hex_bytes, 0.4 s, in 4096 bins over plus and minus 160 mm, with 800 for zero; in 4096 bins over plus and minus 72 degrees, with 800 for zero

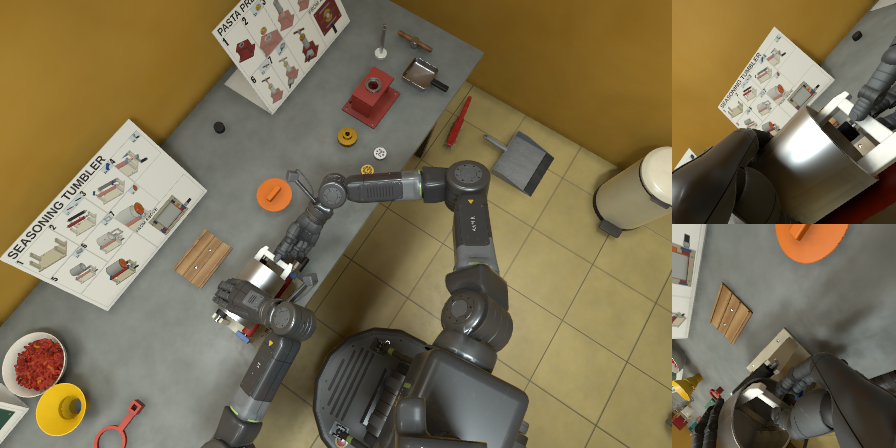R -151 1092 241, -57 0 -82, -16 98 11, 5, tips 15 37 124, 24 58 125, 6 57 125, -10 42 56, -22 42 51. L -224 1089 136, -30 95 -4, 80 23 -56, 96, tips 15 11 123, 21 -107 123, 4 -104 125, -12 -104 121, -28 -105 101. Base. Camera 1225, -1 96 29, 100 1 0

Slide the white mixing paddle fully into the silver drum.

7FE7E87FD8007FF608FFF8008008008008008008008008008008008008008008008008008008008008001AB800800800800800800800800800800800800800800800800800800
